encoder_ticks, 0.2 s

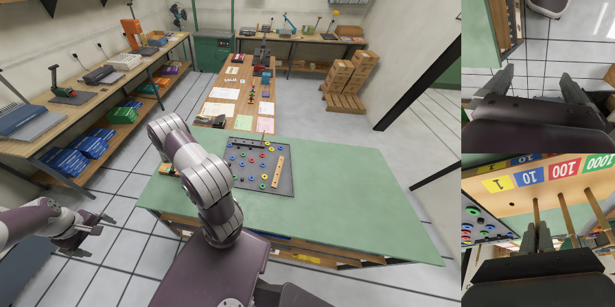R joints 24 12 58 82 -79 27 125, 413 -453 123, 13 -55 -83, 97 24 -1, 11. L joints -25 30 3 102 0 45 31, 435 12 212, 0 0 -100, -11 99 0, 94. Torso joints 751. Base. Head -65 50. Camera -24 -72 803, 27 -58 -77, -90 -43 0
2318,2185,2703,2986,1150,2358,3467,11,1763,2394,2082,3207,2051,2555,2405,94,751,0,0,2048,1311,2617

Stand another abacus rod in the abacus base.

2317,2195,2714,2970,1140,2357,3479,0,1763,2395,2082,3206,2051,2556,2405,94,751,0,0,2048,1312,2617
